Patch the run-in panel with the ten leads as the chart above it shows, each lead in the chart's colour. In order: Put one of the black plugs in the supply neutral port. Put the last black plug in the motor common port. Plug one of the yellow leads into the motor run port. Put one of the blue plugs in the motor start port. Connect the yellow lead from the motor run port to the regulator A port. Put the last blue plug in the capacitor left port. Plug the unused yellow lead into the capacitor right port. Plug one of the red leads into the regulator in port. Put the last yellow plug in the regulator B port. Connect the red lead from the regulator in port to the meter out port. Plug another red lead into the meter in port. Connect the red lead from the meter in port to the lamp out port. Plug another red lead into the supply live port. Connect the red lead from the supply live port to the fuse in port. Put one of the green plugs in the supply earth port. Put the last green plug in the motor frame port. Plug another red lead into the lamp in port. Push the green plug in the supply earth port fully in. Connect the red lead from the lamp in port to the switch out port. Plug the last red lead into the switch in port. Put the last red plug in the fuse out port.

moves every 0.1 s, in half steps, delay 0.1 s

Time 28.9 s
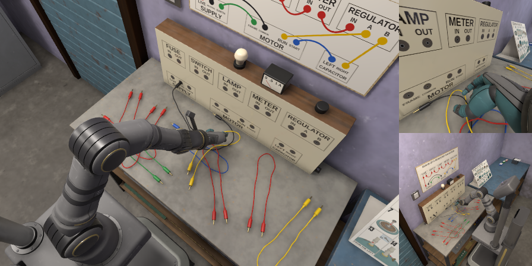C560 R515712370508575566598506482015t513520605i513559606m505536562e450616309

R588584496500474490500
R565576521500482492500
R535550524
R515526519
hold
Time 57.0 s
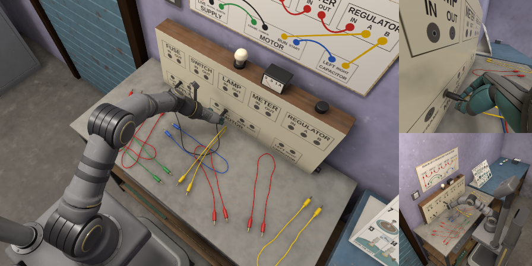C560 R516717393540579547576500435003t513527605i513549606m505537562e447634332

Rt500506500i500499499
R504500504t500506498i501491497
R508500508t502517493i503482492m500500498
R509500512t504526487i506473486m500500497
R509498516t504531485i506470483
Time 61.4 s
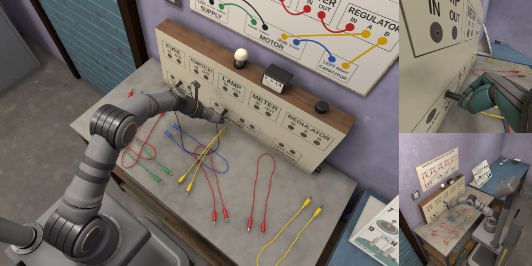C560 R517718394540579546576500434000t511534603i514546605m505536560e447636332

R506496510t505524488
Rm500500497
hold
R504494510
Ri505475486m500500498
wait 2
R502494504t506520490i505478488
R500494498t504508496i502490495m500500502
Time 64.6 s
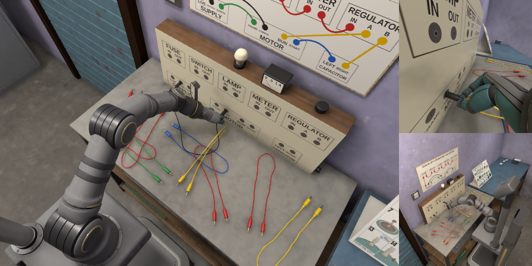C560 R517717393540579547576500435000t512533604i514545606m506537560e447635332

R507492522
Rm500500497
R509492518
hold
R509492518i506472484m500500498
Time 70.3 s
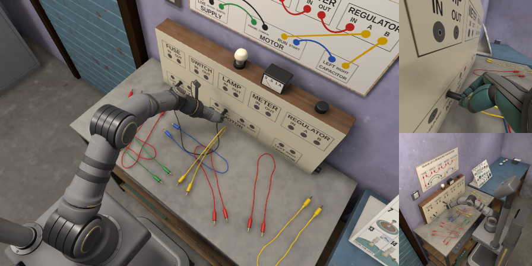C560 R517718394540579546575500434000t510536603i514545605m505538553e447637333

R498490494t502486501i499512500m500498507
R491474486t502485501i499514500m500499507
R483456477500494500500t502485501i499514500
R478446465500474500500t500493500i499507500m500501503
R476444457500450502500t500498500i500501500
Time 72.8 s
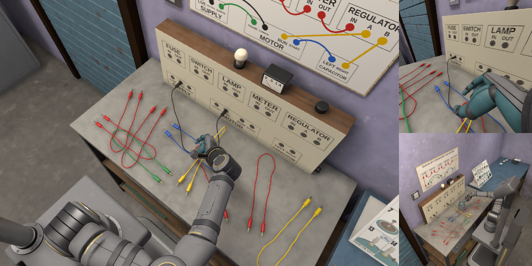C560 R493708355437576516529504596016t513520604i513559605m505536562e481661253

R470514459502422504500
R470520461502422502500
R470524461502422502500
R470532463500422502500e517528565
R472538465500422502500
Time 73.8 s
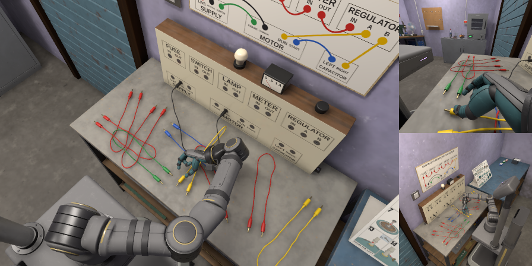C560 R482722339452574453430500572016t513520604i513559605m505536562e487673276

R494560492
R498546496
R500532498
R500518498
hold
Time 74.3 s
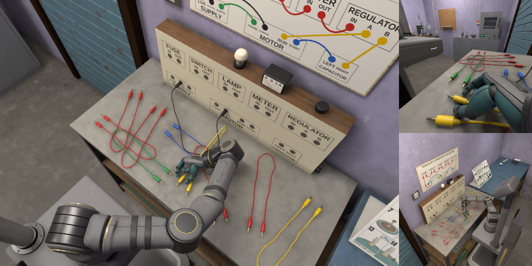C560 R481732337457574448422500563015t514520604i513559605m505536562e487678282

Rt499505499i500495499
Rt500513497i501487497m500500498
Rt500522493i502479493m500500497
R500506498500500498500i502480493
Rt499510497i501490497m500500497
Rt499501500i500499500m500500497
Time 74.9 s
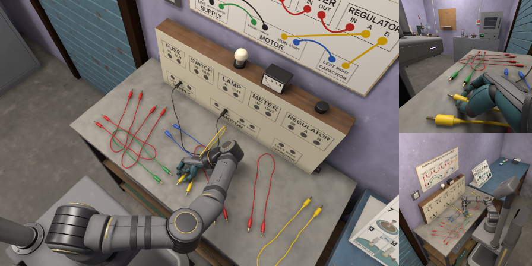C560 R481733337457574448422500563001t515530602i514550603m505536560e487678282

Rt498493502i499507502
Rt498498501i499502501m500500498
Rt499506499i501495499
Rt500515495i502487496m500501498
Rt500517494i502486495
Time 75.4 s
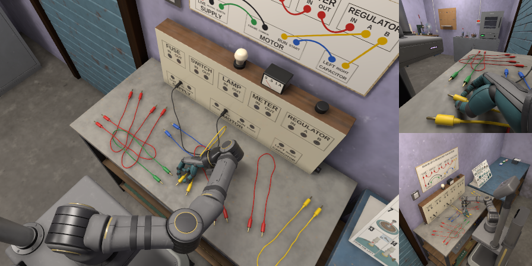C560 R481733337458574448422500563003t515528603i514550603m505537556e487678282

Rt500517494i502484494m500500498
R498504498t500517493m500500498
Ri502484493e498508494
Rt500518493
hold
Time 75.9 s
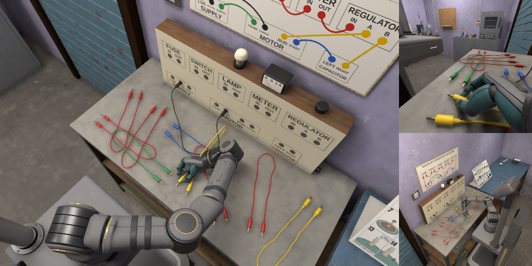C560 R481733337458574448422500563001t515530603i514549604m505537553e487678282

hold
R500494500
R502476500
R506454502500512500500
R514434505500534500500t500515494i502487495m500501499
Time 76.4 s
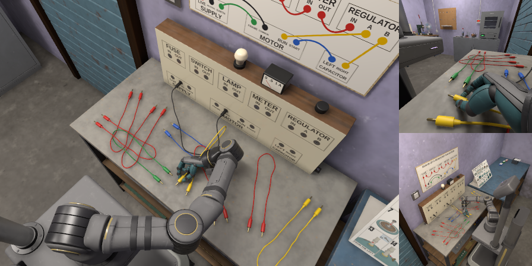C560 R481731337458574448422500563001t515530603i514549603m505537553e487678281

R525428511500556498500t499508497i501493498
R533432514498570498500t499505499i501495499e493476426
R537442518498576500500
R541452522498580500500t500507498i501492498
R543462524500580500500t500508498
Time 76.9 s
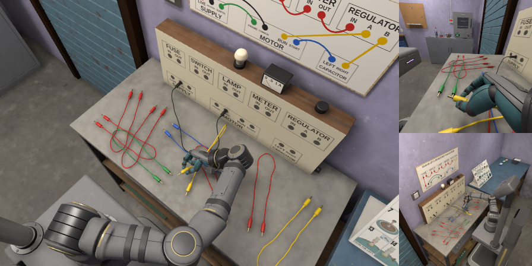C560 R486718341442575467453502588003t513529604i514550604m505538552e487673270

R545470526500580498500
R545476526500580498500
R545482526500580498500t501510497i501491497
R545488526500580498500t502512496i502488496e473480439
R545490526500578498500t502514495i503486495
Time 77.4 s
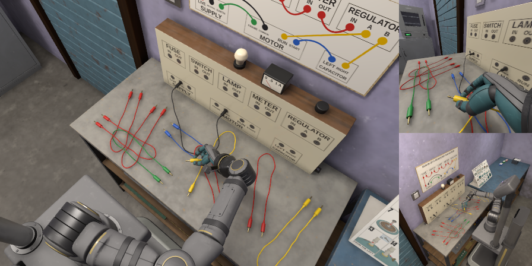C560 R494713347434575502506502600002t513529604i513550605m505538552e483668257

R543492526500578498500t502516494i503484494
R541492526500580498500t502518492i503482492
R541494526500580498500t502520491i502481491
R541494526500580498500t503520491
R539494528498580500500
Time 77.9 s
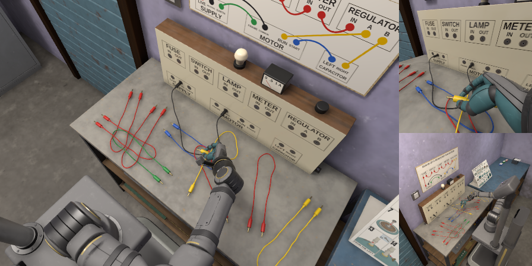C560 R503712353446576536558503582000t513531603i516549605m505538552e478660248

R539494528498580498500t504519492i500480490
R537496530498580498500
R537494530500580498500
R542492532500580496500t507519492
R546488532500580494500
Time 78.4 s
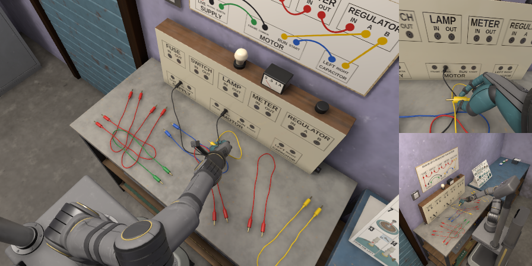C560 R511712360471577557592505540000t511531603i517548605m505538552e472630264

R548484536500582492500
R548486538500582494500
R546492542500582494500t507519492i500481491
R542500544498580496500e433516645
R538508550498580496500t508520492e446536635
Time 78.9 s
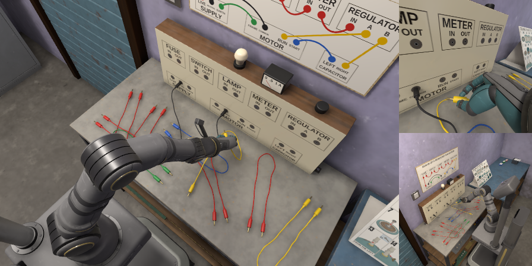C560 R521710367508577564599502485000t513530603i515549605m505538552e457616300

R535518556496580496500e468556618
R527530557496570498500t503520491i503482492
R517540553496552500500t499518492
R510540542498532502500
R505526526498516502500t496517493i502480490
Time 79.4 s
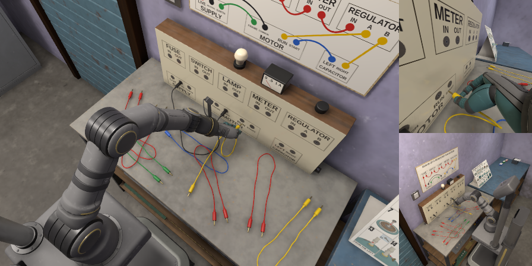C560 R529714377537577551581500441000t521532603i516549605m505538552e451626322

Rt495511496i500485494
Rt495505499i499491497
Rt495505498i501492497
hold
hold
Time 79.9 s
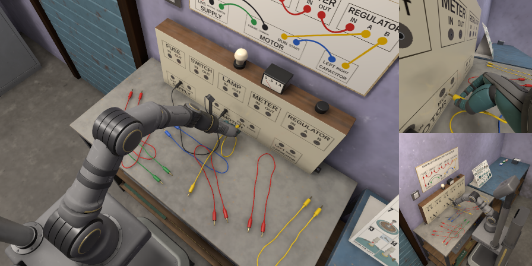C560 R529717379539578549578500438001t517530604i513549605m505538552e452630325

hold
hold
R506500504500498500500
R510502508500494500500t499507498i501494498
R513502511
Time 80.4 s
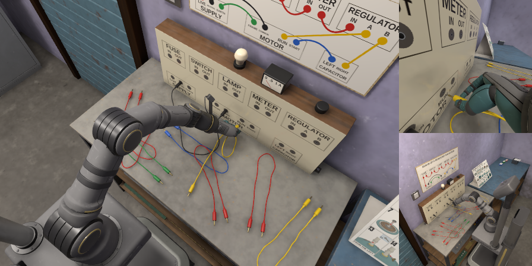C560 R530717380539578549579500438002t516529604i513549605m505538552e452630325

R513502513t499506498
R511500512i501494498
R508498510
R506496506i501495498
R504494504m500500501
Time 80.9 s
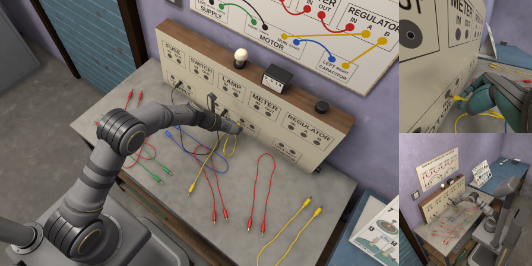C560 R532717382538578550580500440002t515529604i513549605m505538552e454632326

R504496504i501494498
R502498506t500507498i501492498
R502500504t501509497i502490497
Rt502510497i502489496
Rt502512496i502488495
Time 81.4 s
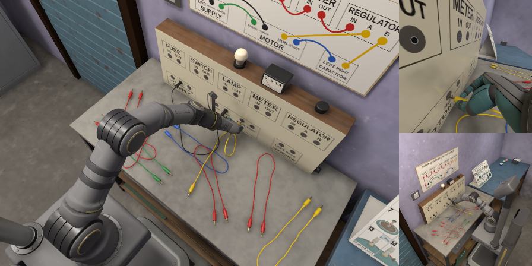C560 R532716383538578550580500440001t513530603i514549605m505538553e454632326

Rt502513495i502487494
Rt500508498i501494498
Rt500509497i501493497
Rt498498502i499504503m500498509
Rt498499502i499503503
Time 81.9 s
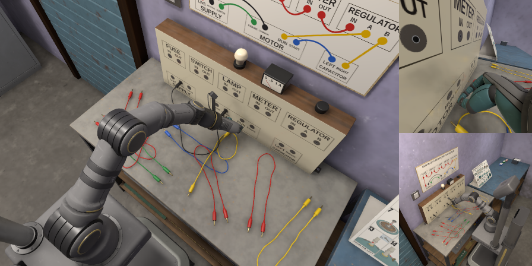C560 R532716383538578550580500440000t514536602i514544603m505538553e454633326

Ri500501502m500499508
Rt499502501i500497501
Rt500492500i499506499
Rt500486500i499512500
hold
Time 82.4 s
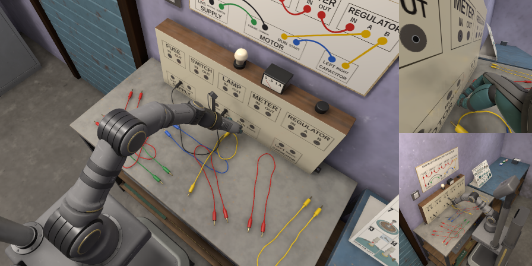C560 R532717383538578550580500440000t512532605i513547605m505536562e454633326

hold
Ri500504500
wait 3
R500498500
hold
R496488492
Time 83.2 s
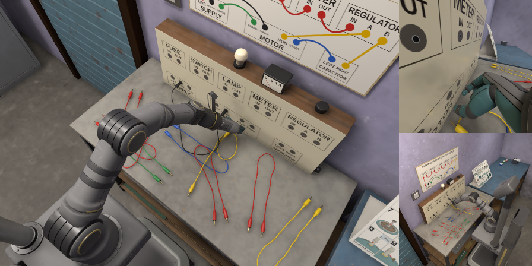C560 R532716383538578550580500440015t512520604i513559606m505537562e454633326

R487472483
R474452465
R459438448
R447434430
R438434421
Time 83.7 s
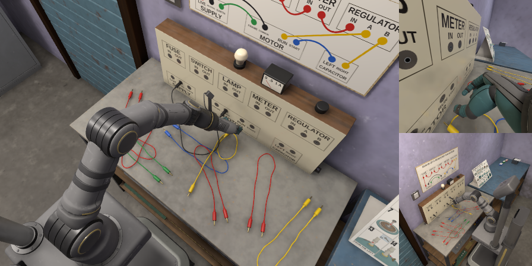C560 R528709377538578550580500440015t512520604i513559606m505537562e451626322

R438444423
R447454432
R462470452
hold
hold
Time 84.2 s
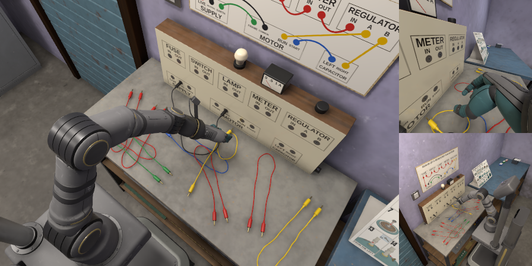C560 R517699364538578550580500440015t512520604i513559606m505537562e441613310

hold
hold
R512512501502500500500
R522528505504500498500
R537550510506500496500
R545564516506500496500
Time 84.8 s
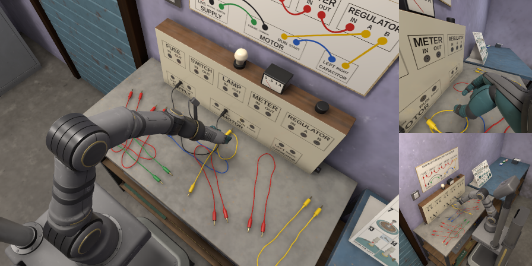C560 R518700364538577551580500440015t512520604i513559606m505537562e441613310

R547574518508498494500
R545580520508498494500
R539582520510498494500
R531582523510498494500
R521572519510498494500
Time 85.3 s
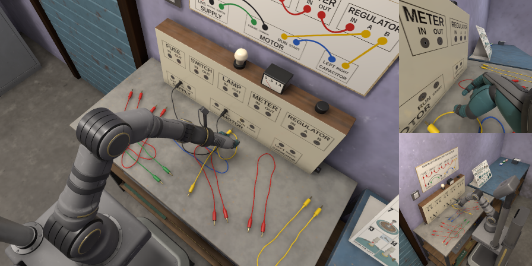C560 R526715368541573555580500440015t512520604i513559606m505537562e449623320

R513558515510500494500
R506536510
R502518506504500498500
hold
hold
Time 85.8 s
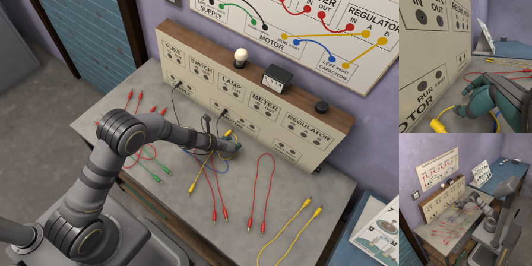C560 R529726371543569559580500441015t512520604i513559606m505537562e454632325

hold
R501504512
R501508526
R502512538
R500514540
R496510536
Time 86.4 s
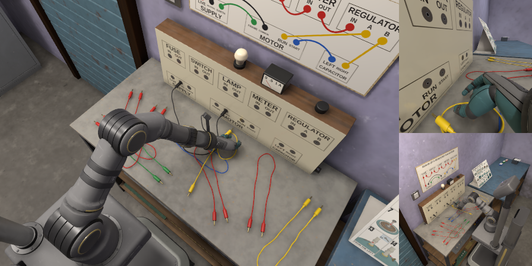C560 R529727374543569559581500441015t512520604i513559606m505537562e454634327

R487508531
R483506527
R481506523
R481510521
R481516519
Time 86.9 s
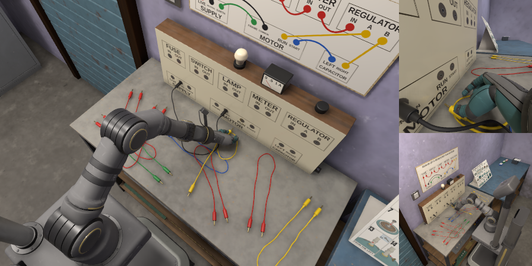C560 R527729380543569559581500441015t512520604i513559606m505537562e453637330

R485522513
R490526508
R496518502500500498500
hold
hold
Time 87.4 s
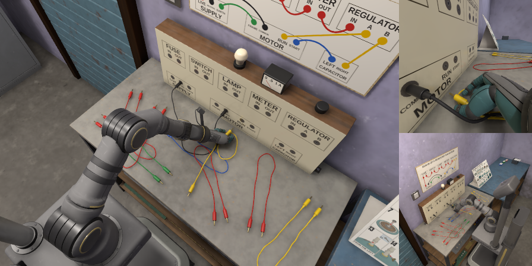C560 R524733383543569559581500441014t513520604i513559606m505537562e453640332

hold
R502504500t499503500i500497500
Rt499505500i500495500
Ri500494500
R502506498t499505500i500494500
Rt499505500i500493500
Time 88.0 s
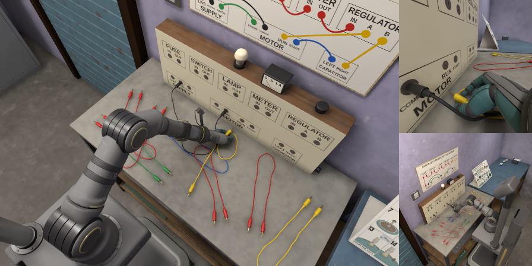C560 R524733383544568559581500441010t514523605i513556606m505537562e453641332

R502506500t499505500i500493500
Rt499505500i500492499
R500504500t499505500i501491499
R494496494t499502499i500494498
R491480486t499508497i501488496m500500499
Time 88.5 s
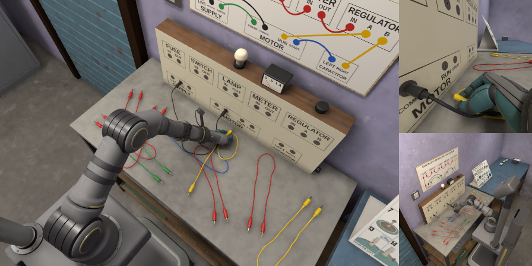C560 R525733383544568559580499441003t514528605i513551607m505537562e453641332

R489452475494502506500t500515495i503482494m500500497
R494424466488504511500t501517495i503483494
R513410469485506513500t501512497i502488496m500500497
R531412479483506515500t502510497i500489496m500500497
R540442498486506511500t502512496i501487495
